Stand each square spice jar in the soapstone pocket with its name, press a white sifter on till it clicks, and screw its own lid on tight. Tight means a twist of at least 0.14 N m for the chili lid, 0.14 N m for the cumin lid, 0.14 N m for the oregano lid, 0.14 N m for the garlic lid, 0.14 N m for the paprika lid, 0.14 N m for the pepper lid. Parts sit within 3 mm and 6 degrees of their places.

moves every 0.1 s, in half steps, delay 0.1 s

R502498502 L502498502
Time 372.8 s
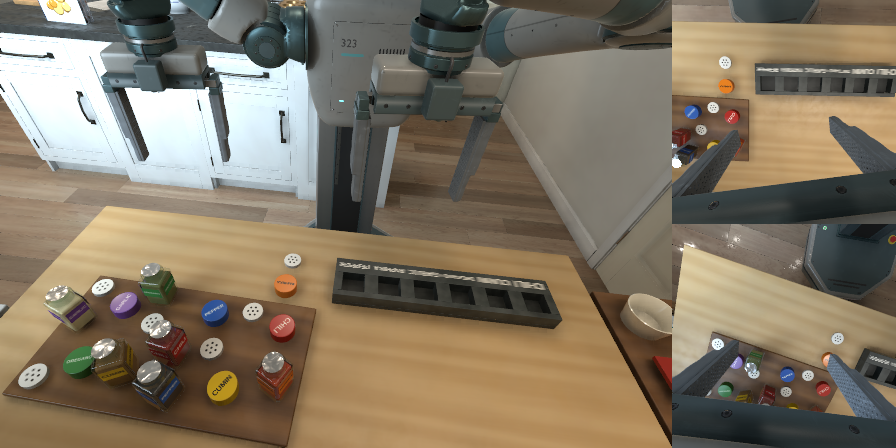C543 R438583383500600500600500505128e382492444 L527572347500600500600500505128e604516381

B499500503
B496499511
B493498523
B489496534
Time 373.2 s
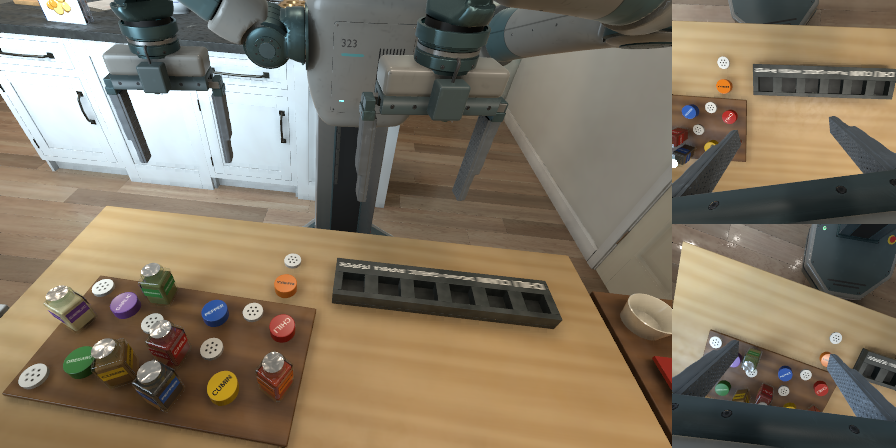C543 R440583382500600500600500507128e383492442 L529572348500600500600500508128e605516383

B486495544
B483494553
B480494561
B478493568
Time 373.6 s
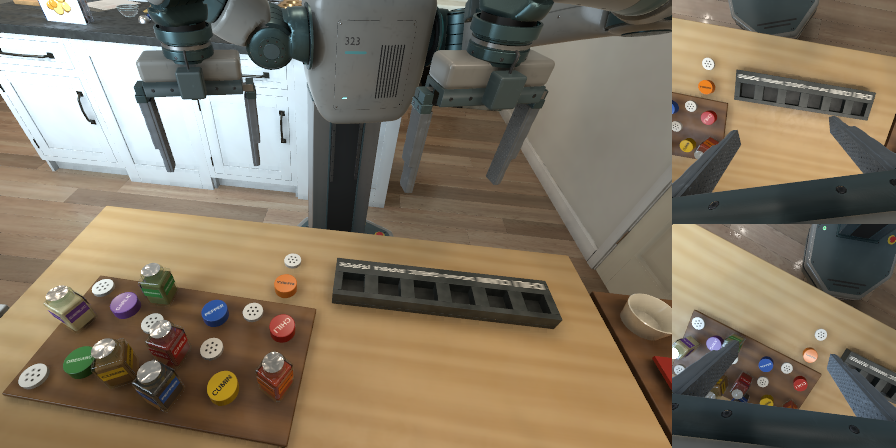C543 R454583377500600500598500522128e388492430 L547572357500600500598500522128e616516400

B477492573
B476491577
B475491578
B475491578
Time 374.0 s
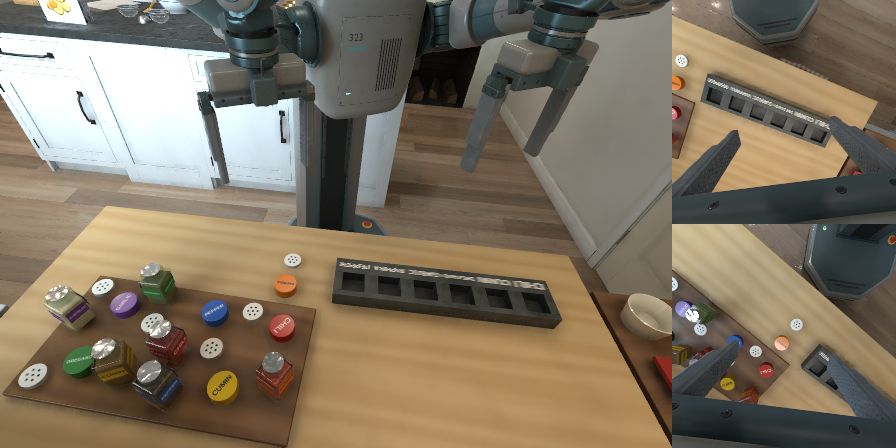C543 R477583375500600500590500543128e401492412 L573572375500600500590500543128e630516432

B476491576
B478492573
B479493567
B481493560
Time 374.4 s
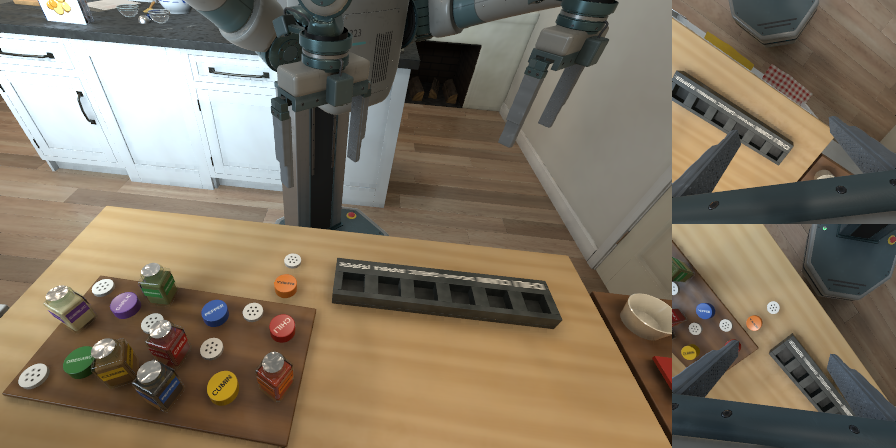C543 R500583377500600500578500562128e418492396 L593572399500600500578500562128e636516468

B483494552
B487496543
B490497533
B493498521
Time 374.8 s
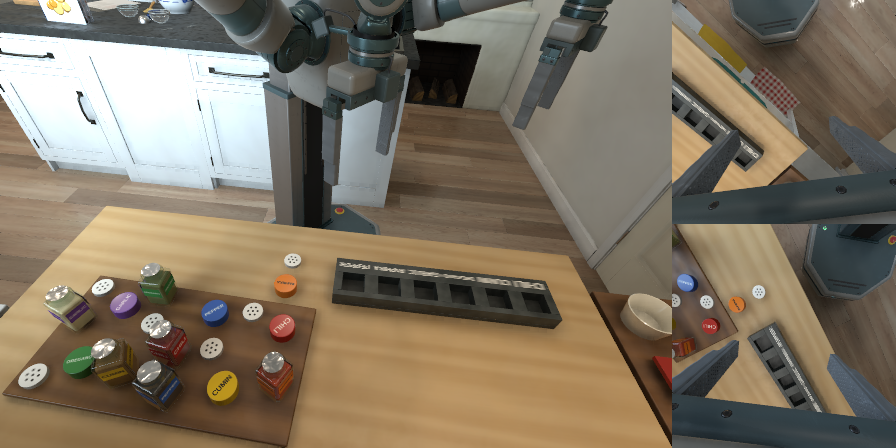C543 R514583382500600500568500573128e432492388 L604572417500600500568500573128e636516493

B497499510
hold
hold
hold
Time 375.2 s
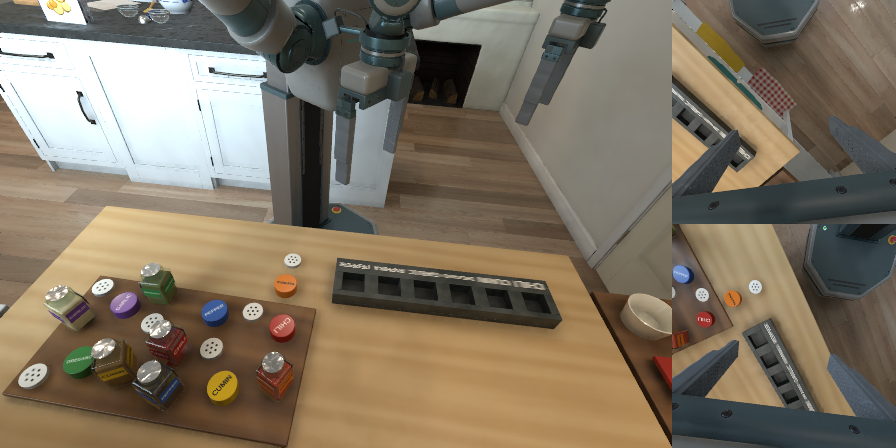C543 R517583382500600500566500575128e436492386 L606572421500600500566500575128e635516500

hold
R480504491498506500460
R459514473498514500460
R426528448500528500460
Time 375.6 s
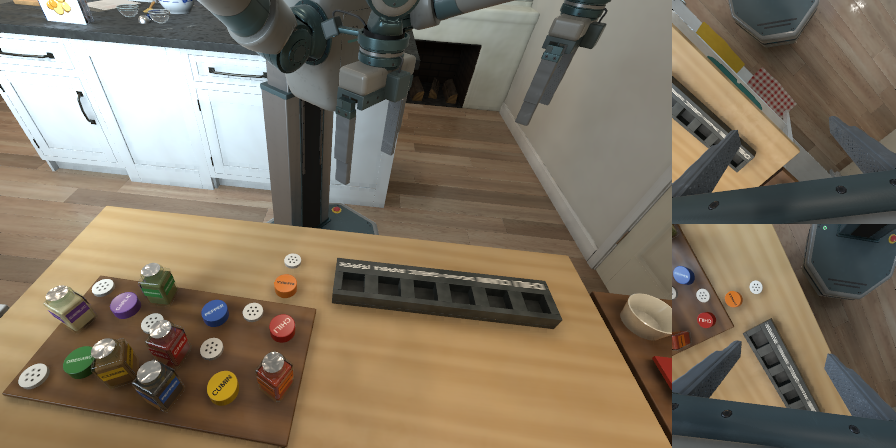C543 R516584382500600500568500574105e435492386 L606572421500600500566500575128e635516500

R400540431500538500467
R379548418500546500500e388598503
R369552410498550500500e386606511
R365552408498552502500e397598521
